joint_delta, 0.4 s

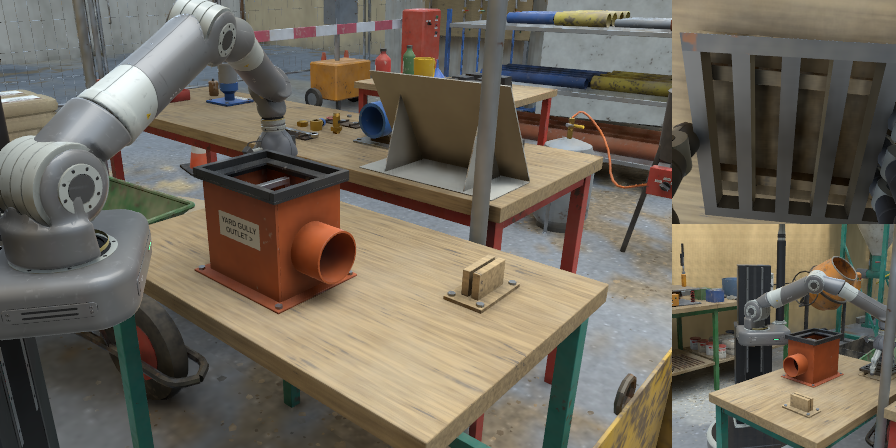R joints -49 57 20 64 -44 76 -78, 432 587 38, 4 -6 -100, -61 79 -7, 137, tips 0 -79 177, 30 81 179, 0 81 179, -30 81 179. Torso joints 644. Base. Camera 298 -865 545, 17 91 -37, 98 -19 -1

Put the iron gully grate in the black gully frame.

R516391505519497602438485t500543502i500476504m500476504r500476504 T501 B500500500
